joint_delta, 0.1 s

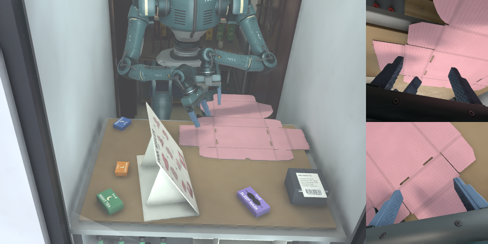R joints 40 16 -48 92 43 -78 -5, 515 -6 900, 29 40 -87, 81 -58 0, 90. L joints 46 21 -72 116 26 -104 -110, 407 40 909, 43 4 -90, 9 99 9, 80. Torso joints 454. Base. Camera 1773 -283 1769, -81 13 -57, 13 99 4

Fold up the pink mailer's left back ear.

R502496498495499500500500 L499504501500501504499500 B495493481
